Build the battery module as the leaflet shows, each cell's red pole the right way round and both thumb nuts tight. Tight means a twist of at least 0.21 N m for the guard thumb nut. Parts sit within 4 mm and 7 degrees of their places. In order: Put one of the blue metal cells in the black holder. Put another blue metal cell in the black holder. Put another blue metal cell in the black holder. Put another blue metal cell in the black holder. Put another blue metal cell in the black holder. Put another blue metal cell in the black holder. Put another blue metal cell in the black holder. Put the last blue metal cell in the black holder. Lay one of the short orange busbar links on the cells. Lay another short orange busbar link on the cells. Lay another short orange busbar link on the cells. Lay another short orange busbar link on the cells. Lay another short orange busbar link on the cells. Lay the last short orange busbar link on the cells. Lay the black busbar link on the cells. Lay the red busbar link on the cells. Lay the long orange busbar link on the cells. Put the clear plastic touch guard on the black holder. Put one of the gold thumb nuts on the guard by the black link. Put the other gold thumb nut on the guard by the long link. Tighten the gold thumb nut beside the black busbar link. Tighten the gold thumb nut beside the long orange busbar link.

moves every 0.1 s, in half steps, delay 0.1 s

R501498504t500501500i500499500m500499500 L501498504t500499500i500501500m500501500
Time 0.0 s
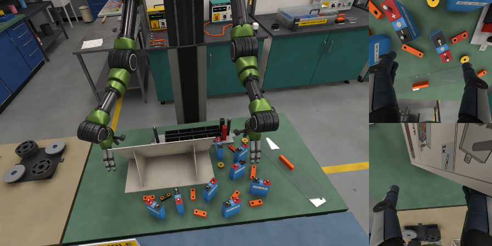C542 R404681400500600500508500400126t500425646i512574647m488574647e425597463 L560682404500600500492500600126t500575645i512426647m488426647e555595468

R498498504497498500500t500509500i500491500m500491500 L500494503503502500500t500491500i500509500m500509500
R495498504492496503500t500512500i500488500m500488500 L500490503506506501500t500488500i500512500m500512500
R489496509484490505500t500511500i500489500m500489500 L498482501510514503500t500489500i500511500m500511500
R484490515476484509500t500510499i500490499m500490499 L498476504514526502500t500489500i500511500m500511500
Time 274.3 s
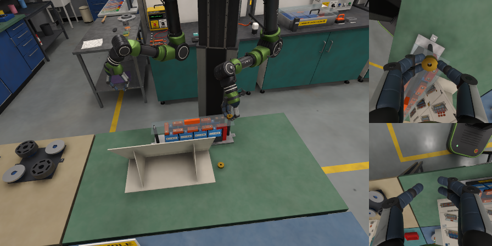C542 R401646485500600499600500504028t500477645i512522646m488522646e480622538 L544675450500600500547500412022t500520645i512481646m488481646e602618521

hold
hold
hold
hold
hold
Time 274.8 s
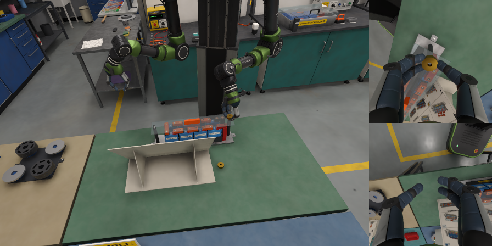C542 R401646485500600499600500504028t500477645i512522646m488522646e480622538 L544674450500600500547500412022t500520645i512481646m488481646e602618521

R509496488498502501500t500496500i500504500m500504500 L501500502499516498500
R517492474496504501500t500487500i500513500m500513500 L501500502499534498500
R534484446491510502500t500486500i500514500m500514500 L501500502499548498500
R549478423490514503500 L501500502498554501500
R560474402485516504500m500505500 L501500502498554501500
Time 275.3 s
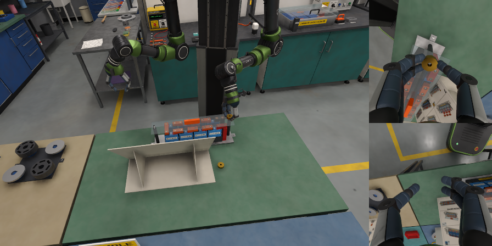C542 R404645480499600497600501501052t500465645i512534646m488534646e478622538 L544675450500600500532500405022t500520645i512481646m488481646e604617523

R569472390485518504500 L501500502498554501500
R572470385482520504500 L501500502500556500500
R573470382481520502500 L501500502500554500500t500489497i500508498m500510497
R573470382481520502500 L501500502500540500500t500496499i500503499m500503499
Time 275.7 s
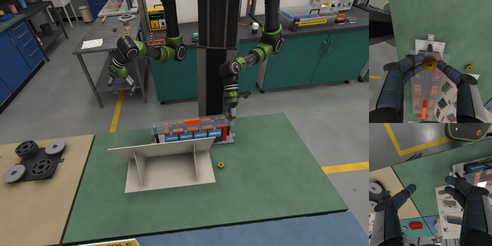C542 R414640463496599490600503491057t500462645i512537646m488536646e473623533 L544675450500600500504500400022t500520645i512481646m488481646e605615528

R573470382481520502500 L501498502t500501500i500499500m500499500
R574468381480520500500 Lt500502500i500498500m500498500
R573468382482520499500 L503496500t500503500i500497500m500497500
R572468385482518499500 L501488502t500504500i500496500m500496500
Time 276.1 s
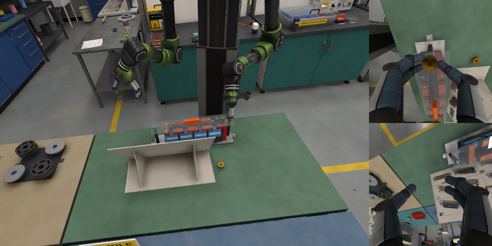C542 R424636445493598480598503480057t500462645i512537646m488536646e470622523 L544674450500600500490500400027t500522645i512479646m488479646e606615529

R567472391482516499500 L503478500t500506500i500493500m500493500
R555476411484514500500 L510456500498494501500t500505500
R541482435489510499500 L520436497500486500500t500504500
R526488462 L541420488500474500500i500498500
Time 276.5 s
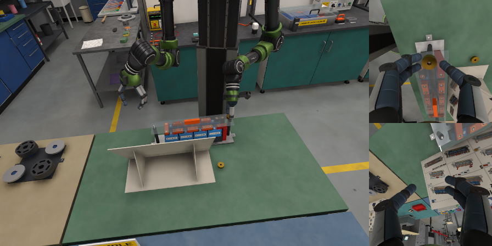C542 R434632428491596473596501471057t500462645i512537646m488536646e469620512 L545671450500600500492500400039t500528645i512473646m488472646e606614530

R514492482 L564416481500462500500
L589424471500454500500
L604434464499450498500
L616446460499448498500
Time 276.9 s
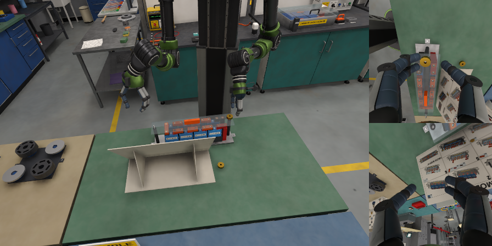C542 R436631425491595471595500470057t500462645i512537646m488536646e469620510 L554659446499600500510500401041t500530645i512472646m488471646e600614535

L622454458499446498500
L626462457499446498500
L629466454499446498500
L631472453500446497500
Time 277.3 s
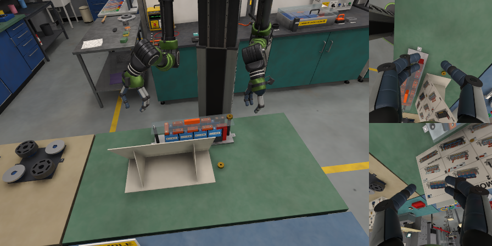C542 R436631424491595471595500470057t500462645i512537646m488536646e469620510 L572652440499600499537500407041t500530645i512472646m488471646e587616537

L631474453500446497500
L631478453500446497500
L632480455499446498500
L628482456499448498500
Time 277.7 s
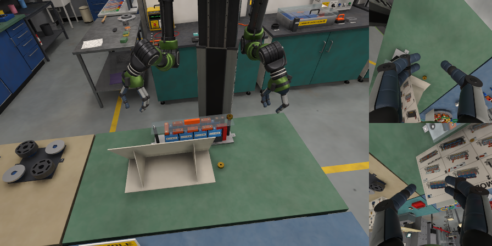C542 R436631424491595471595500470057t500462645i512537646m488536646e469620510 L591648432499600499562500421041t500530645i512472646m488471646e577619527

L622484458499452498500
L602486465500460497500
L579490474500470497500
L547494486500480497500
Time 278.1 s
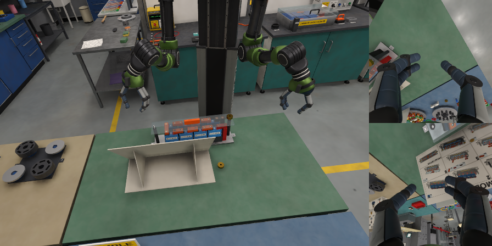C542 R436631424491595471595500470057t500462645i512537646m488536646e469620510 L609646426499600499579500439041t500530645i512472646m488471646e576622514

hold
hold
hold
L501498502
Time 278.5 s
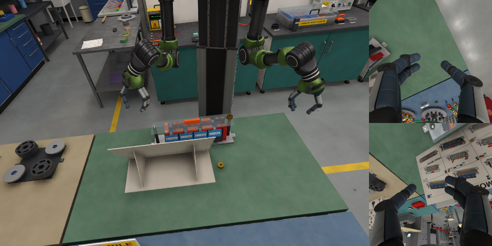C542 R437631424491595471595500470057t500462645i512537646m488536646e469620510 L613645424500600499583499444041t500530645i512472646m488471646e576622511

hold
B500500501
B499501507
B498504519
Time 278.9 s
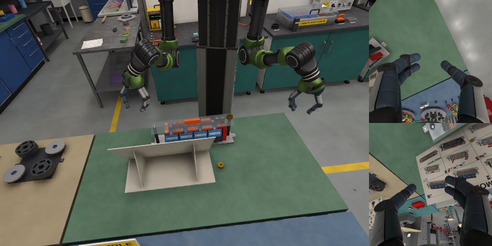C542 R437631424491595471596500471057t500462645i512537646m488536646e470620510 L614645425501600499583499445041t500530645i512472646m488471646e576622512

B496507533
B494509547
B492511559
B491513568
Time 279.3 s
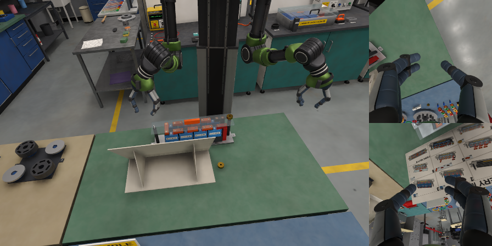C542 R455631414495595470598500483057t500462645i512537646m488536646e477620504 L631645437501600499589499455041t500530645i512472646m488471646e583622519

B490514574
B490515578
B490515579
B490514577
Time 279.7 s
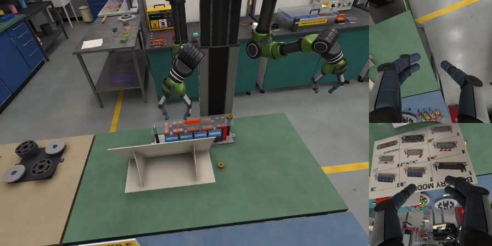C542 R491631404501595470600500504057t500462645i512537646m488536646e492620495 L657645464501600499597499476041t500530645i512472646m488471646e592622533

B490513572
B492512565
B493511555
B495508543
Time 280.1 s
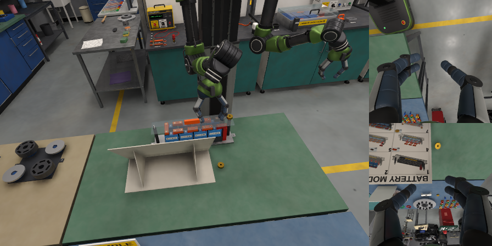C542 R522631401507595471597500523057t500462645i512537646m488536646e507620491 L674645491501600499600499494041t500530645i512472646m488471646e598622547

B496506530
B498503516
hold
hold
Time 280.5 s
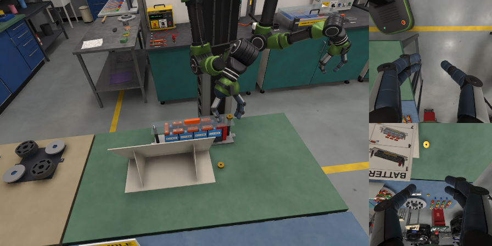C542 R532631401508595471596500528057t500462645i512537646m488536646e511620490 L679645500501600499600499500041t500530645i512472646m488471646e599622551

hold
hold
hold
R504506489501500502500
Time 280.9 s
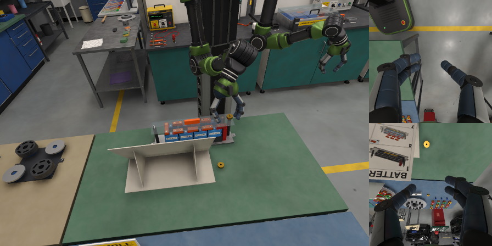C542 R531631401509595471596500528057t500462645i512537646m488536646e511620490 L678645499501600500600499500041t500530645i512472646m488471646e599622551

R509520473504500502500
R515542445507500502500
R522566424512500503500
R526592416515500503500
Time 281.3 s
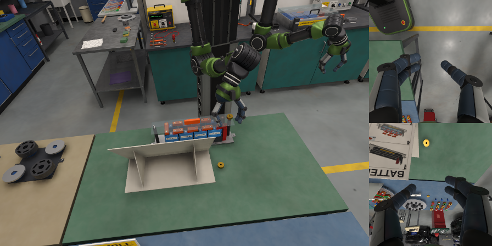C542 R533636394508596474596500528057t500462645i512537646m488536646e513618485 L678645500501600500600499500041t500530645i512472646m488471646e599622551

R525612419517502505500
R520628441517502505500
R514638466515502503500
R503644500515500503500
